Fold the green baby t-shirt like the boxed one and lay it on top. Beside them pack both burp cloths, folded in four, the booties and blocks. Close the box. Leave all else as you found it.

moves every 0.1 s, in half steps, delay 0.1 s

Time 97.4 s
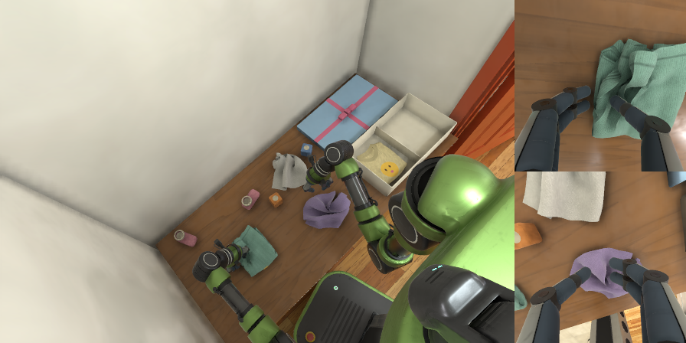C563 R515787365500600500593500538025t500478645i512521647m488521647e562755294 L435807302505600505575494566028t500523646i512478647m488478647e479750226

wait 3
L501500498
L501502498
hold
L501502498
hold
L501502498
hold
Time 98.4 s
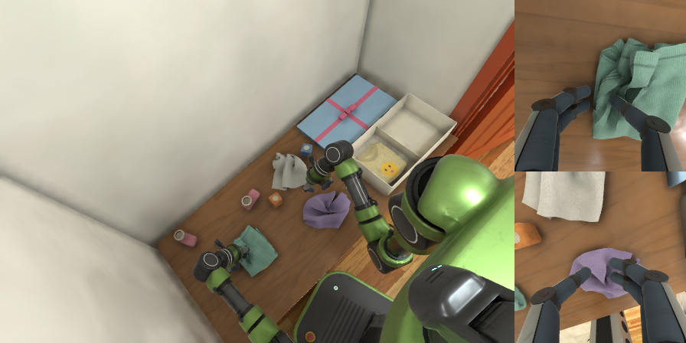C563 R515787365500600500593500538025t500478645i512521647m488521647e562755294 L435808302505600505575493566028t500523646i512478647m488478647e479750226

L501502498
Lt500501499
L500502500
hold
hold
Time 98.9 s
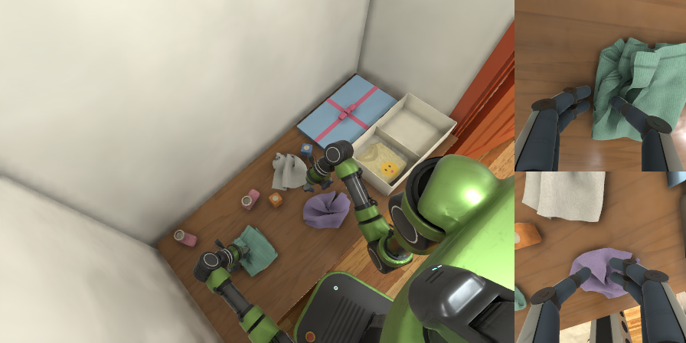C563 R515787365500600500593500538025t500478645i512521647m488521647e562755294 L435809302505600505575493566028t500523645i512478647m488478647e479750226

L501500498
Lt500500501
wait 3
Lt500497500i500505499m500505499
Lt500495500i500506499m500506499
L503500500t500495500i500506500m500506500
Lt500495500i500505500m500505500
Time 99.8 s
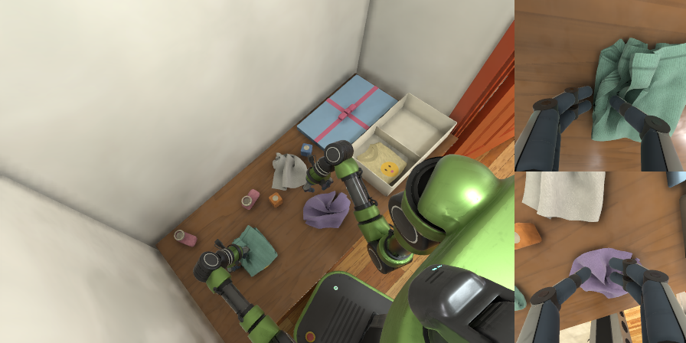C563 R515787365500600500593500538025t500478645i512521647m488521647e562755294 L435809303505600505575493566023t500521646i512481647m488481647e479750226

L504500501t500495500i500505500m500505500
L504500501t500494500i500505500m500505500
L503502502t500494500i500505500m500505500
L503502502t500494500i500505500m500505500
L503502502t500494500i500506500m500506500
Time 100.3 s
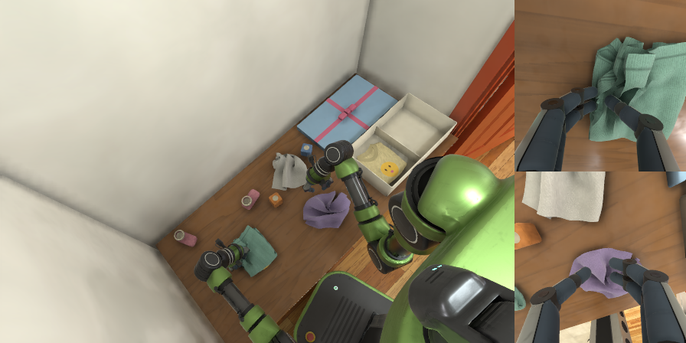C563 R515787365500600500593500538025t500478645i512521647m488521647e562755294 L436809303505600505575493566009t500514646i512488647m488488647e479750226

L503502500t500493499i500506499m500506499
Lt500498499i500507499m500506499
Li500507499m500507499
L501504498i500507499
Li500507499m500507499
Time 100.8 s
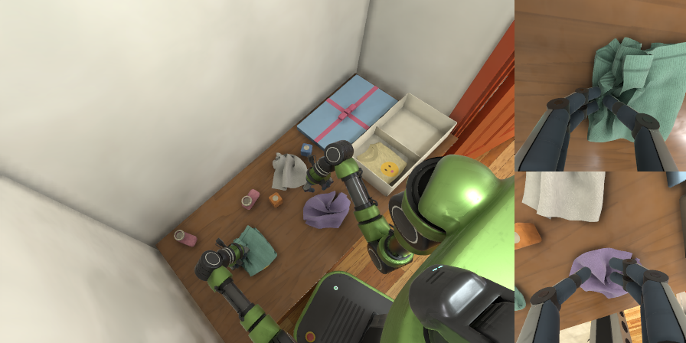C563 R515787365500600500593500538025t500478645i512521647m488521647e562755294 L436809304505600505575493566003t500513647i512493648m488493647e479750226

Lt500489495i500508496m500507496
Lt500480491i500514493m500514493
Lt500473486i500519489m500519489
hold
Lt500476487
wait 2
L504490498499500502500
L506478499498500503500
L506468502496500505500
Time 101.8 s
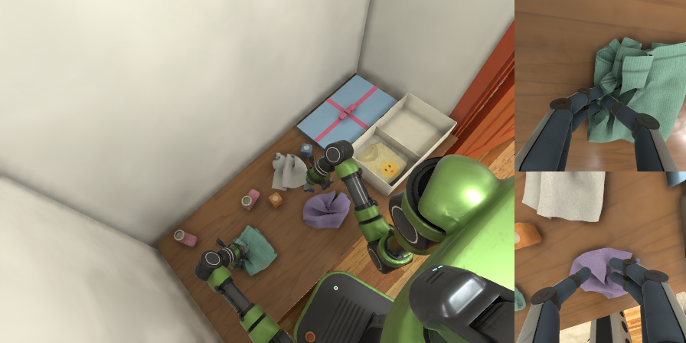C563 R515787365500600500593500538025t500478645i512521647m488521647e562755295 L436809304504600504575494566000t500510645i512496647m488495647e480750226

L506464502495500506500
L506462502495500506500
L506464499494500505500
L504474501
hold
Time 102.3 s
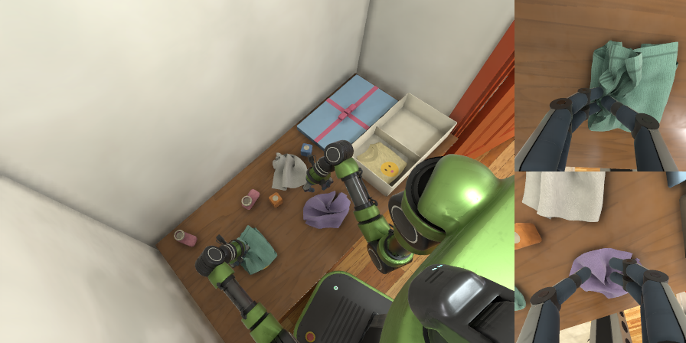C563 R515787365500600500593500538025t500478645i512521647m488521647e562755294 L437802304500600501575499566000t500509645i512496647m488495646e481750227

L501494498
hold
hold
hold
hold
R484500485499498502500t500497500i500502500m500502500
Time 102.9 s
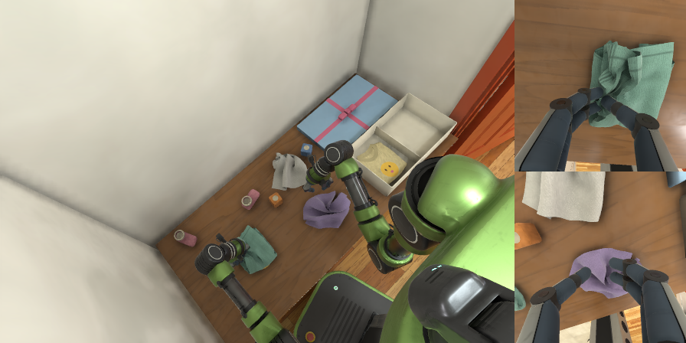C563 R515787365500600500593500538025t500478645i512521647m488521647e562755294 L437800304500600500575500566000t500509645i512496647m488495646e481750227

R464500471498494503500
R440500450498490503500t500498500
R424500438496486505500
R414502428498484506500
R408506426497484508500
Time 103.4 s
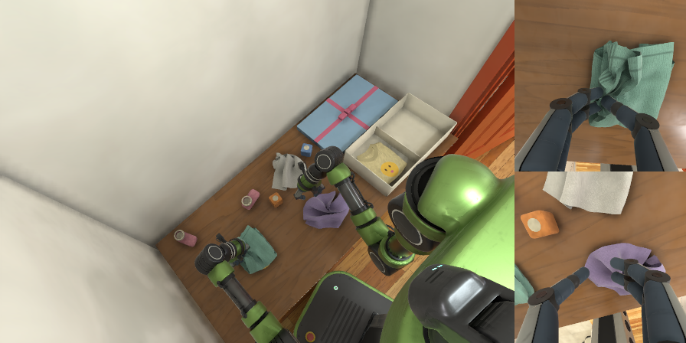C563 R502788356498600498590503544030t500476645i512523647m488523647e563755293 L437800304500600500575500566000t500509645i512496647m488495646e481750227

R408508426497484508500
R408508426495484506500
R408510426495484506500
R408512426497484508500
R408516429496484509500
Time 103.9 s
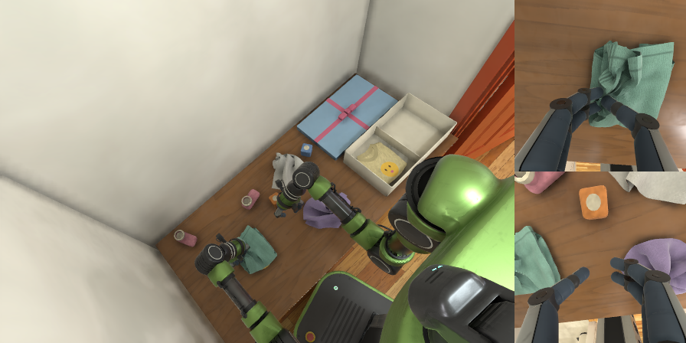C563 R484790342495600496584507554030t500476645i512523647m488523647e563755295 L437800304500600500575500566000t500509645i512496647m488495646e481750227

R409520432494484511500
R410530433492484511500
R415538437493484510500
R430552447494484508500
R448564459494488508500
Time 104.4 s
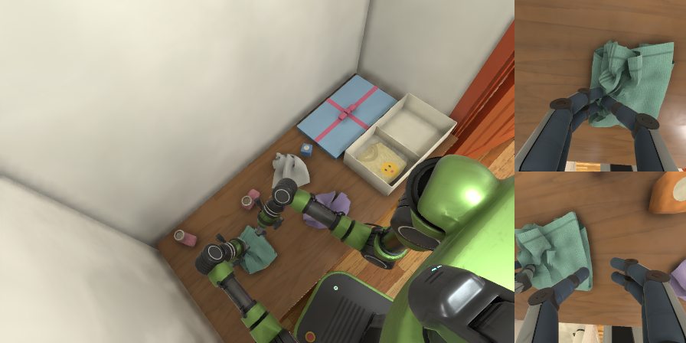C563 R465796327489599491576514563030t500476645i512523647m488523647e558755298 L437800304500600500575500566000t500509645i512496647m488495646e481750227

R470564473
R486554485498496503500
R496532495
hold
hold
